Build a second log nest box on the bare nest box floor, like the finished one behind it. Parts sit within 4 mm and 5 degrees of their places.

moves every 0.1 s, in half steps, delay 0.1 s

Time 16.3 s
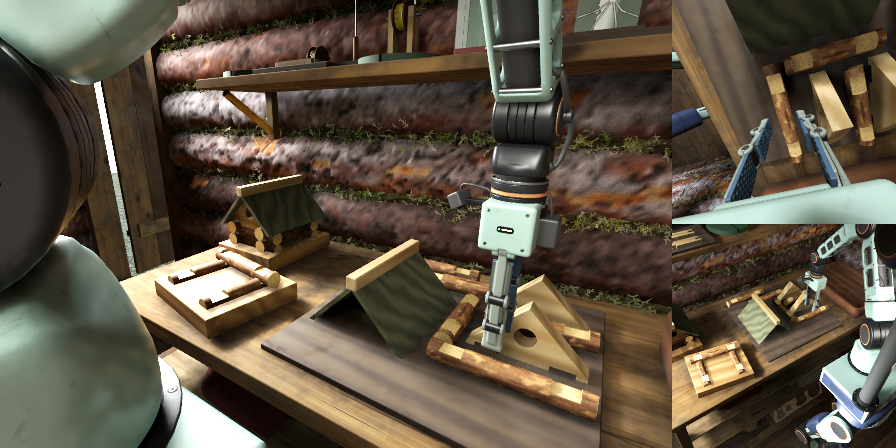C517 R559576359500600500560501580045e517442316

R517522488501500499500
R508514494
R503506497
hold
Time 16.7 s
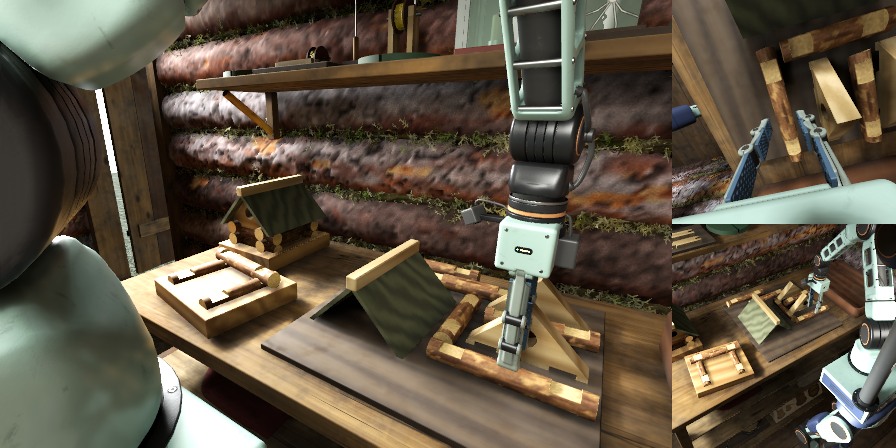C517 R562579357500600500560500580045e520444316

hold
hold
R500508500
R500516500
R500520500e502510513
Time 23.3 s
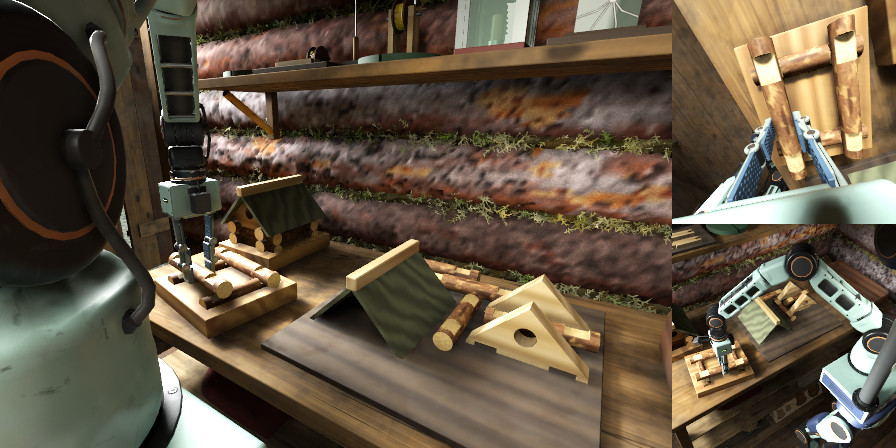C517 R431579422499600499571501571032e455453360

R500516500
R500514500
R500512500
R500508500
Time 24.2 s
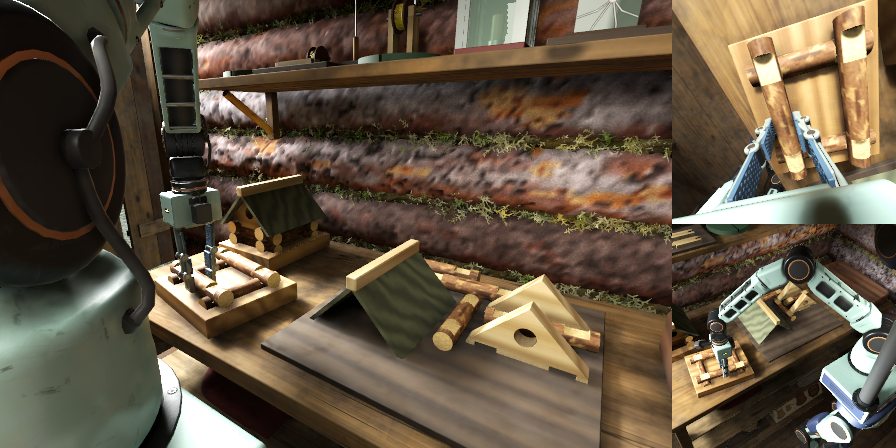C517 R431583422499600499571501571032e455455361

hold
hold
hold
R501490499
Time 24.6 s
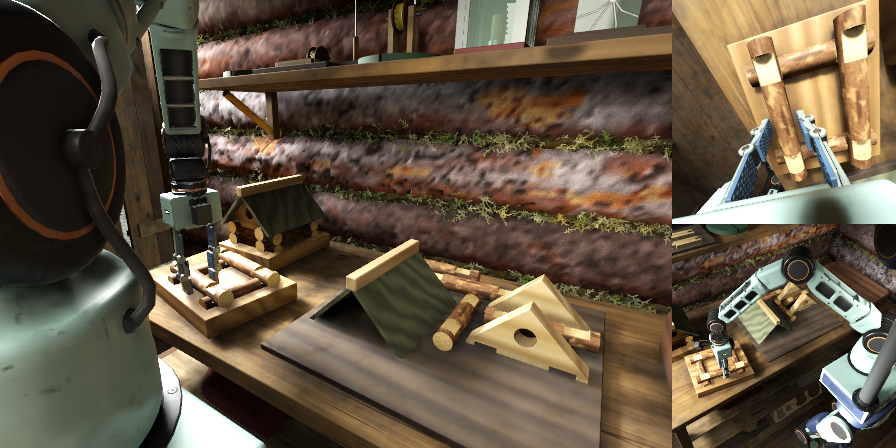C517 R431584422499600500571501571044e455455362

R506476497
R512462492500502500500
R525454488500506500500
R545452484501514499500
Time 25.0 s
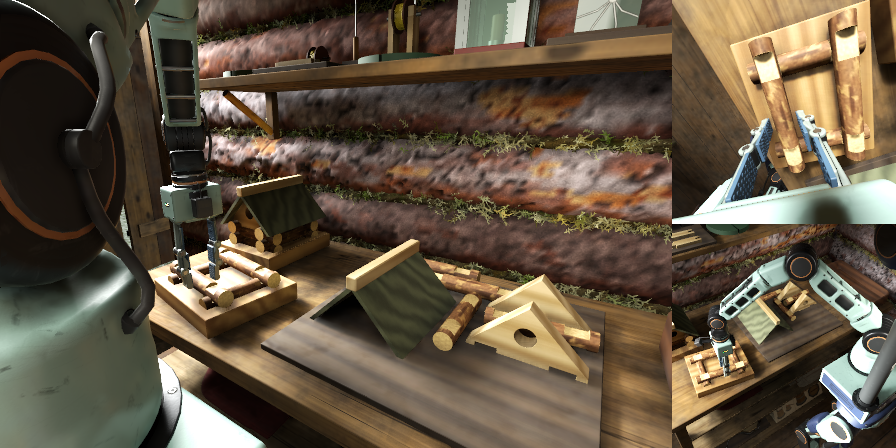C517 R434576421500600500572500569044e457449358

R569456482501524499500
R587458480503530500500
R595462479503534500500
R595468479501536499500
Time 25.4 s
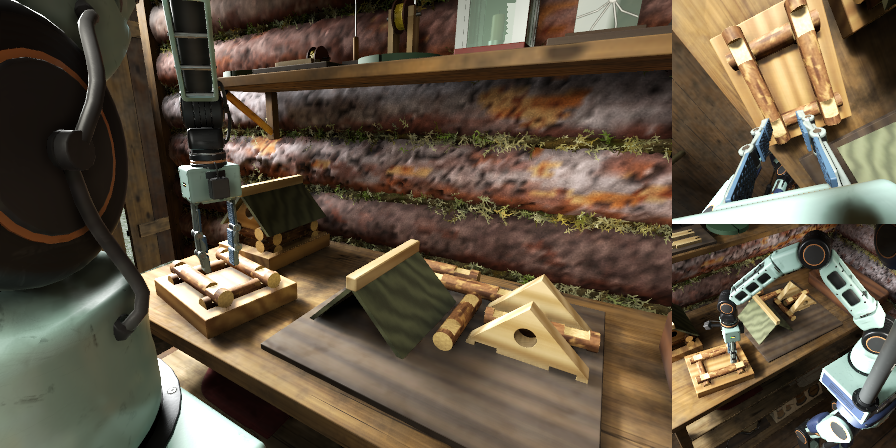C517 R448568417500600502583499555044e464440349

R597470478501536499500
R597472478503534500500
R598474479504536498500
R600476480503536497500
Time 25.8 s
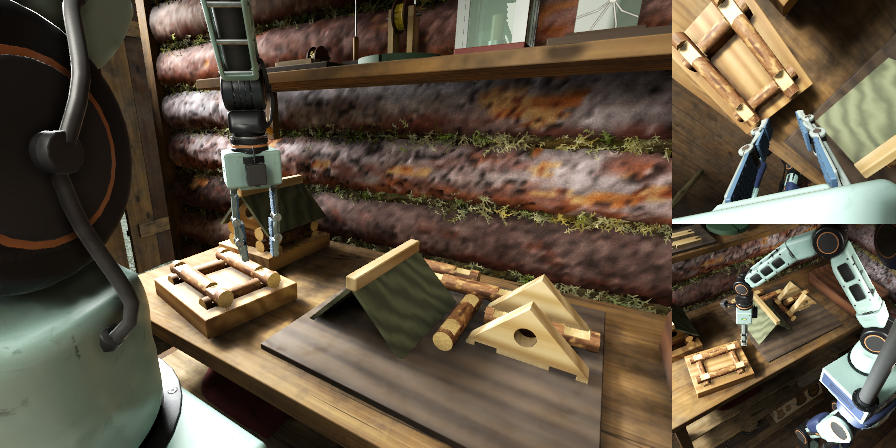C517 R470561412501600505595498531044e470434341

R597478481501536499500
R598482479503536500500
R598484479504536498500
R600486480503536500500
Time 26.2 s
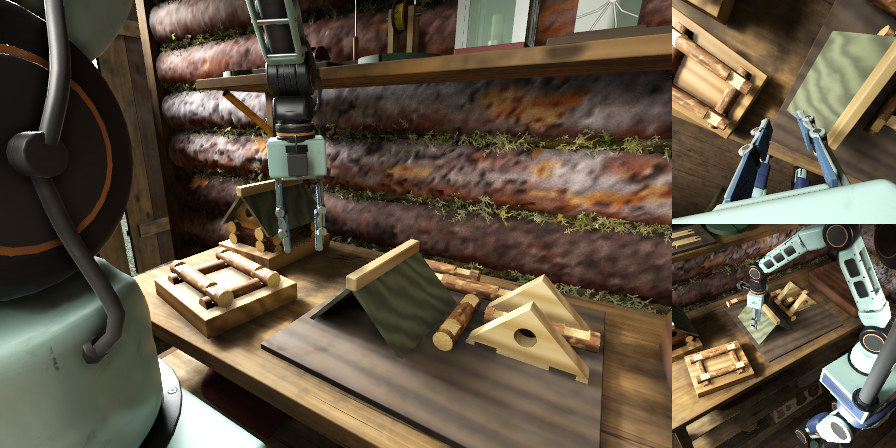C517 R491557407503600507600497503044e476431336

R600490480504534501500
R601494482506536500500
R600500480504536498500
R601508482503534500500
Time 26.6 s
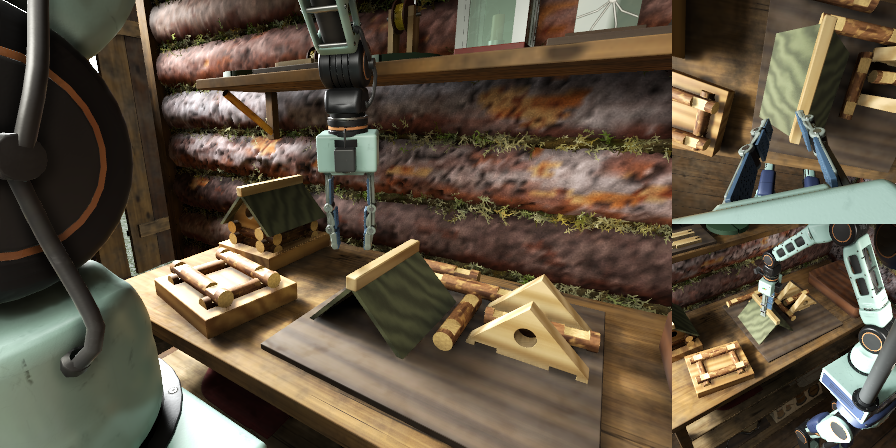C517 R513555403505599509597498476044e483431333

R601518482504534501500e533516511
R600530483506532500500
R594540486504530498500
R587550488504526498500
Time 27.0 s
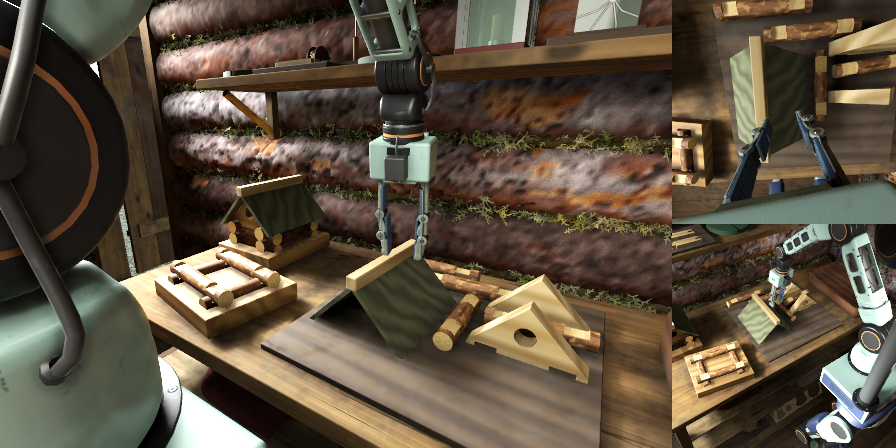C517 R535560399506599511588499453044e491436337

R580558490504520498500
R565558492501512499500
R551552495501506499500
R537544499
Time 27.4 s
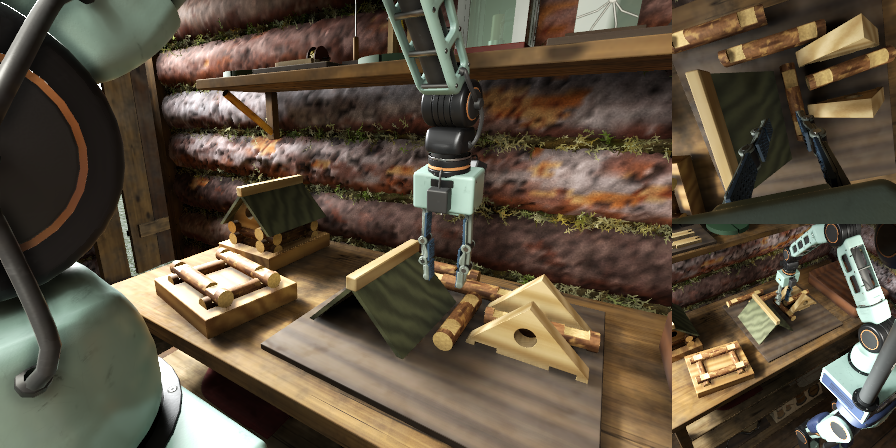C517 R551572396508599511581500441044e501446341

R525534499
R514524499
R506514500
R503506500
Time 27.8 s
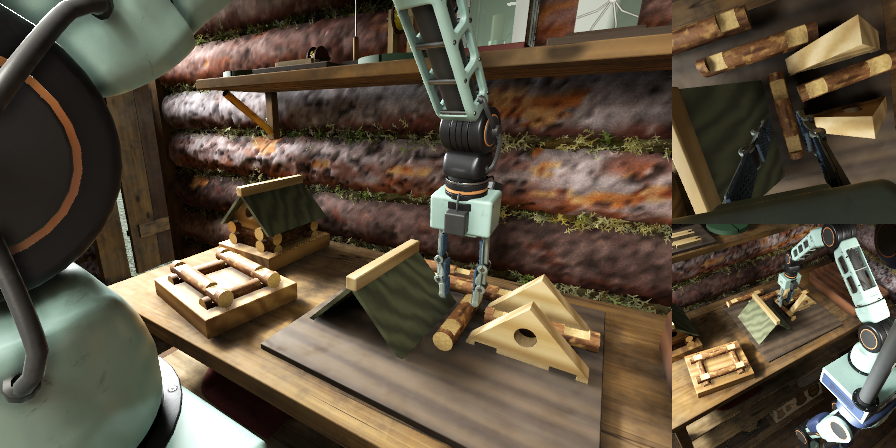C517 R556579396508599511581500441044e505450342

R501502501
R500502500
hold
hold
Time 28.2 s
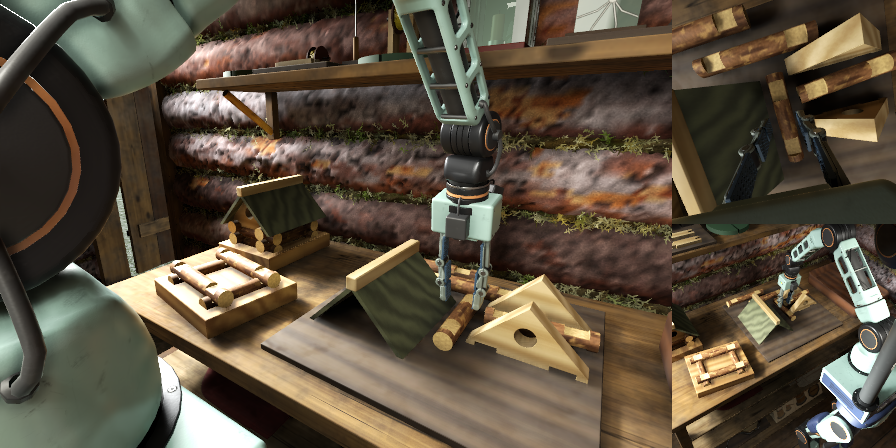C517 R556580396508599512581500441044e505450343

hold
R501506501
R501514501
R503518503
R503518503
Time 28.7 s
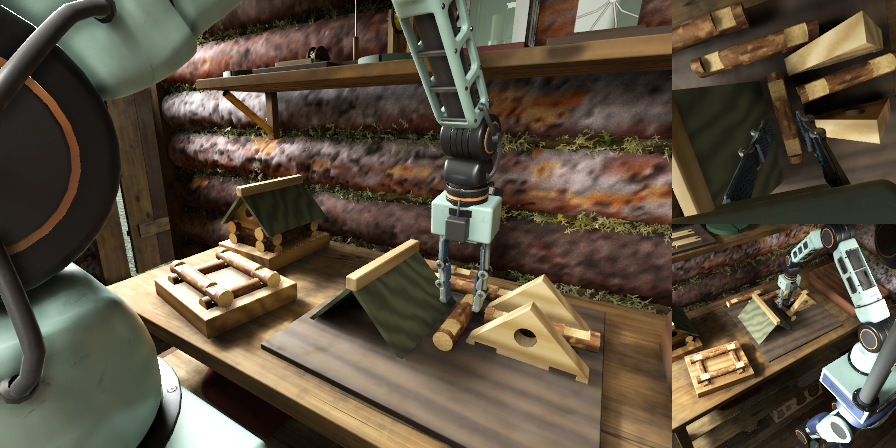C517 R557582396508599512581500441044e506452344

R502522504500502500500
R502528504
R503530503
R503522503
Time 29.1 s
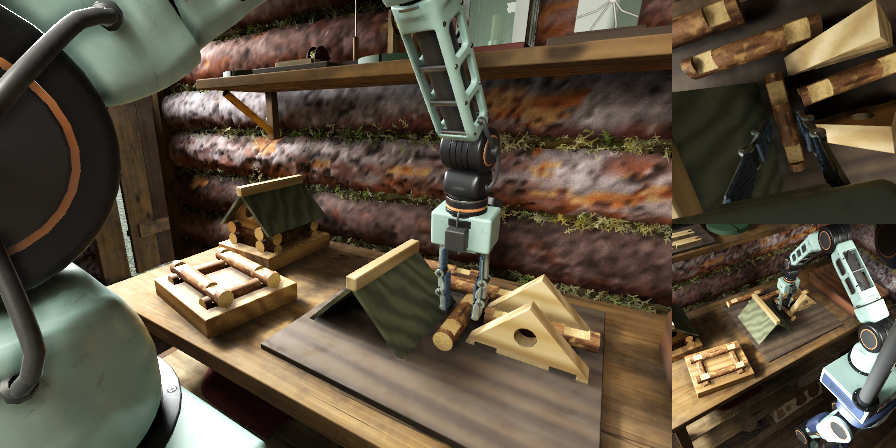C517 R557587397508599511580500440044e508456346

R501514501
R500508500
R500504500
hold
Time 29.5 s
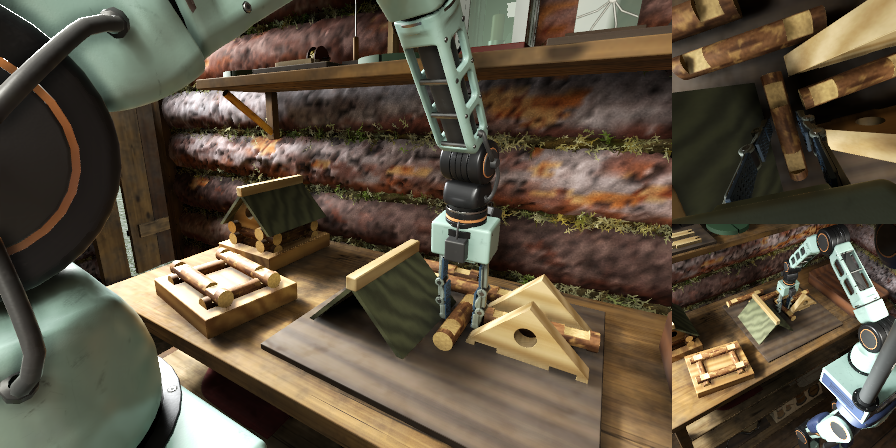C517 R557590397509599511580500440044e508457346

hold
hold
R500500500500500500460
R500500500500500500460
R500500500500500500460
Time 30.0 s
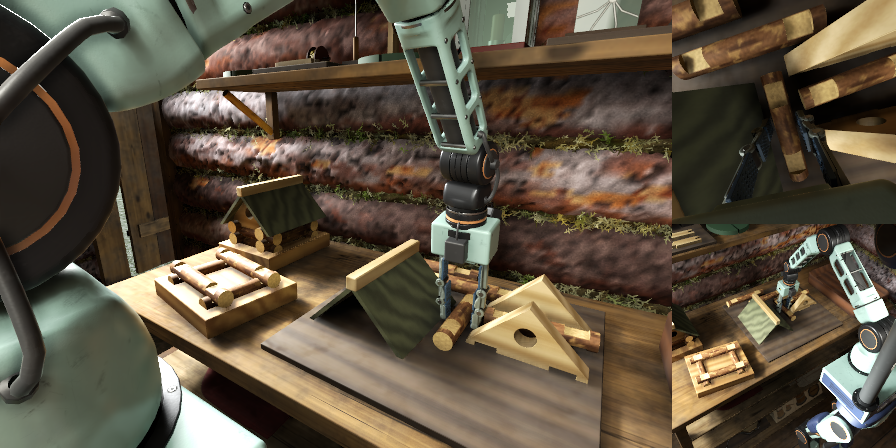C517 R558590397509599511580500440033e508457346

R500500500500500500467
hold
hold
R499492501
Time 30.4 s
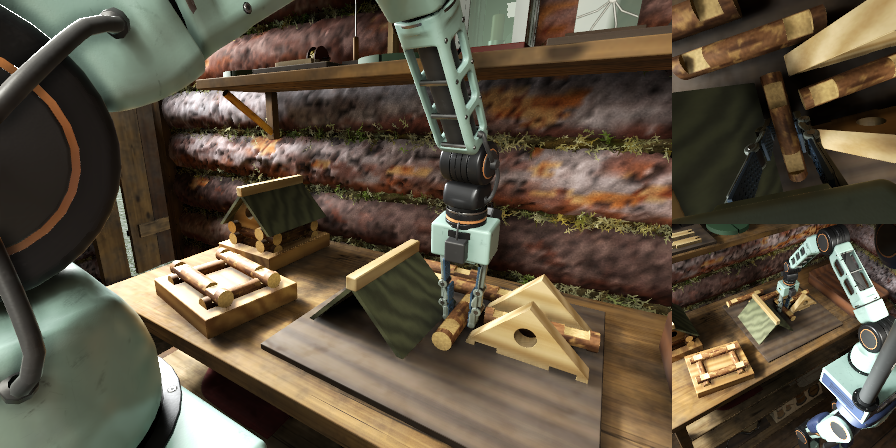C517 R557590397509599511580500440032e508457346

R497476503
R490458505
R483442509
R472432512
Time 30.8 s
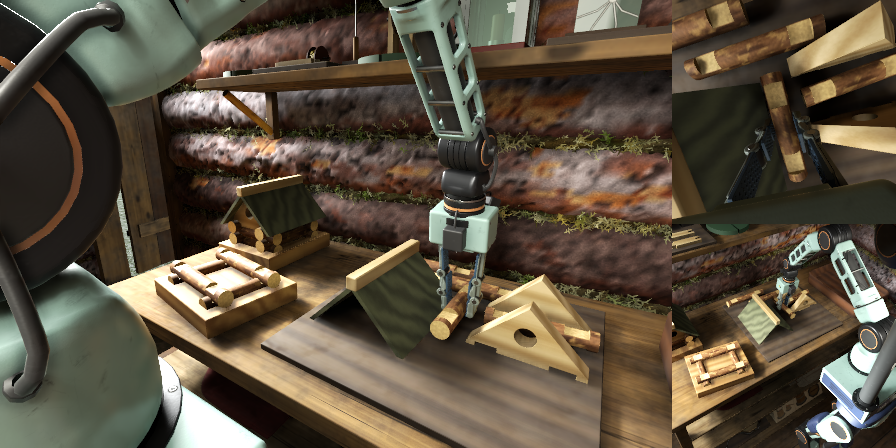C517 R555580399509599512580500440032e505452344

R455424516499502501500
R440420521500502503500
R431424521500502503500
R425432526501504501500
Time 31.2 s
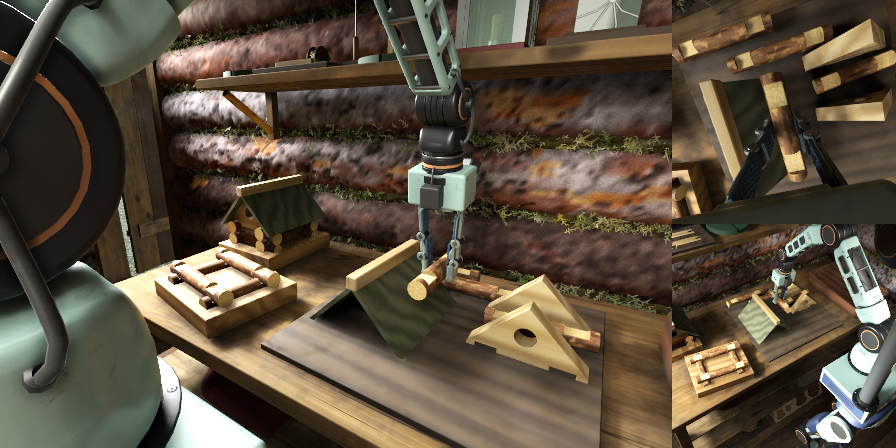C517 R544565403508599512579501439032e494441341

R418442527
R412454530499504501500
R408466532
R404476536499504501500
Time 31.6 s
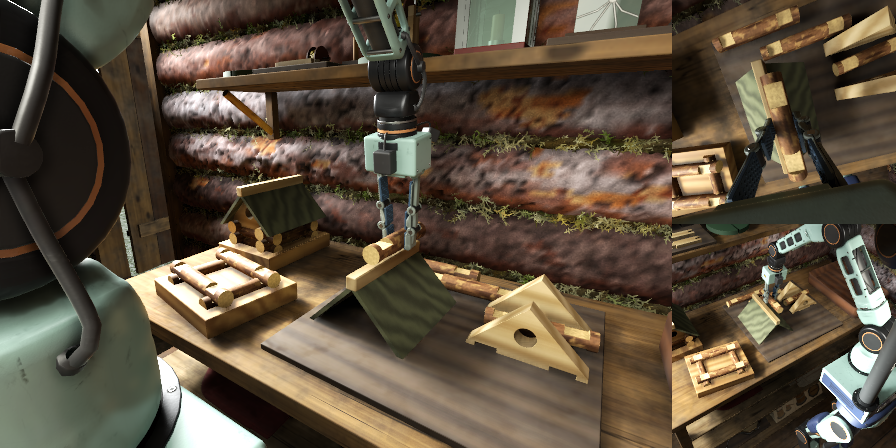C517 R525554410508599512578501437032e482435339

R402484535
R401492536500504500500
R401498536
R400504538501504501500
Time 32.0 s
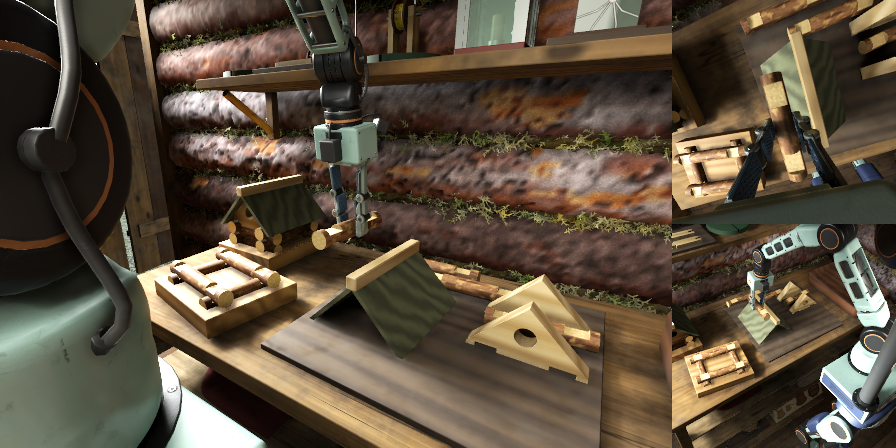C517 R503552418509599511576501435032e471434341

R402508538
R404510536500502500500
R401514536500504500500
R404514536500504500500
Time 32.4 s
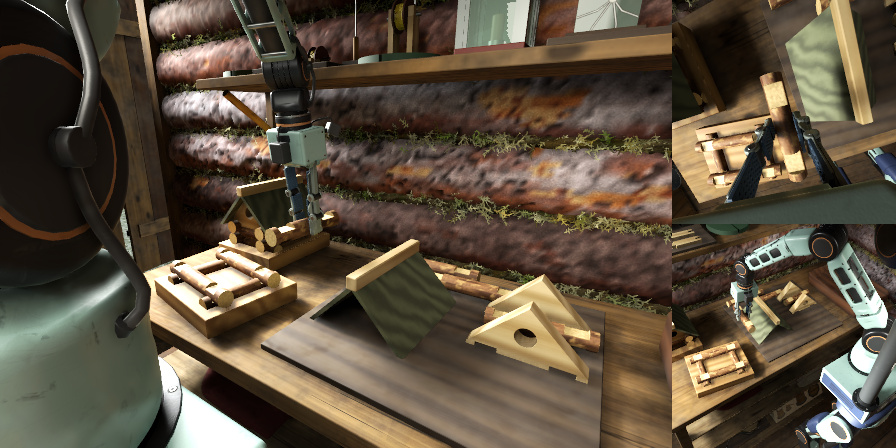C517 R482554426509599511574501433032e461437346

R402518538
R405518538500502500500
R405520538500504500500
R404520536
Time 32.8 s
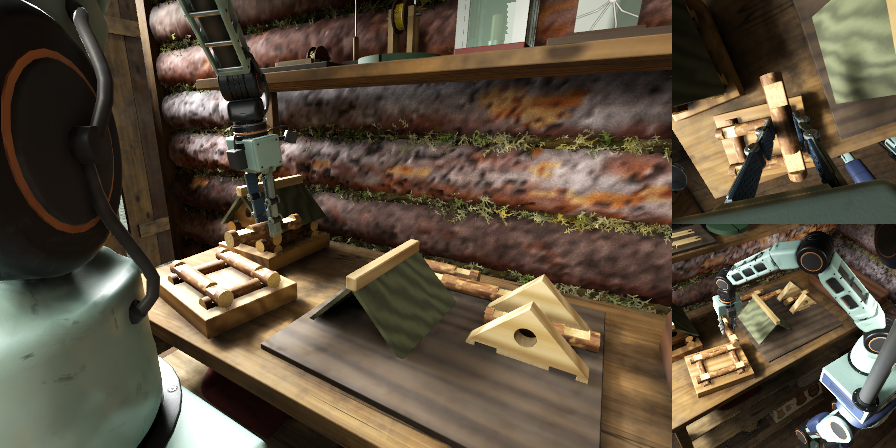C517 R458559436510599510572500430032e450443352

R404524536501502501500
R407524536501502501500
R412526533500502500500
R421526530500502500500
